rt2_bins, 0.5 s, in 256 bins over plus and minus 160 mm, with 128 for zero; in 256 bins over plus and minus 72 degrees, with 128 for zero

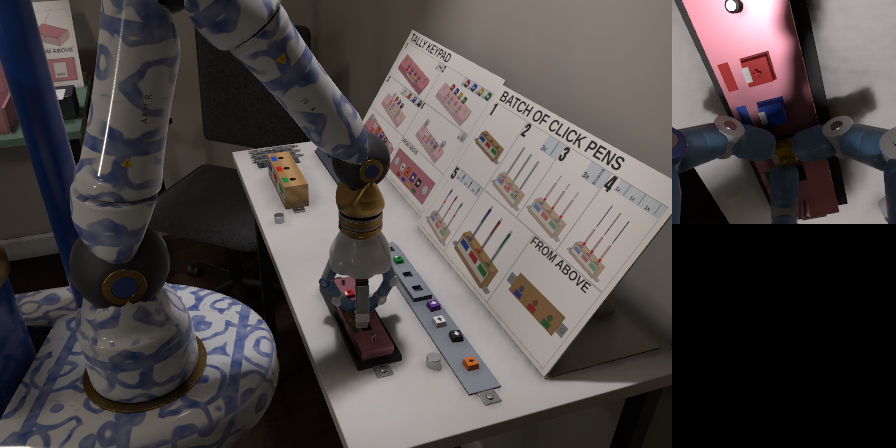R 353 98 27, 0 0 -100, 86 -50 0, 13, tips 0 -15 132, 12 7 132, -13 8 132. Camera 306 -586 596, 2 86 -52, 100 -3 -2

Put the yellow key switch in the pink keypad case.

0 128 128 124 128 128 128 255 128 128 128 128 128 128 128 128 128
